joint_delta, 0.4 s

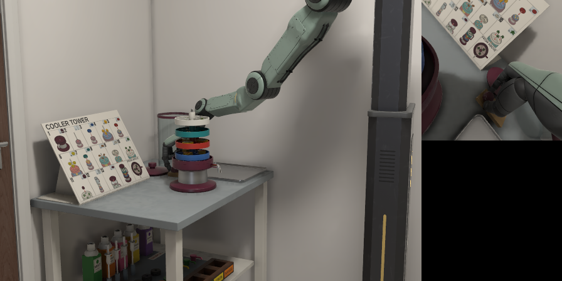R joints 30 38 39 31 -52 -56, 719 -262 38, 0 0 -100, 98 20 0, 13, tips 20 33 148, 20 78 150, 8 52 84, -13 48 75. Torso joints 760. Camera -238 1842 548, 35 -92 -17, -93 -36 -1

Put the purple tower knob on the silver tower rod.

R500502492502505496487t501511497i501490497m500500494r500501496 T508
